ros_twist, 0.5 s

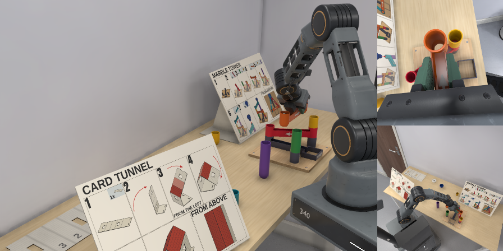R -189 -456 183, -67 -27 -69, -38 93 0, 24. Base. Camera 1011 681 765, -50 -78 -38, -84 54 0

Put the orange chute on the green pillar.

twist: {linear: {x: -0.033, y: 0.019, z: -0.004}, angular: {x: 0.00, y: 0.00, z: 0.00}}
gripper: {position: 0.000}
cmd_vel: {linear: {x: 0.000, y: 0.000}, angular: {z: 0.000}}
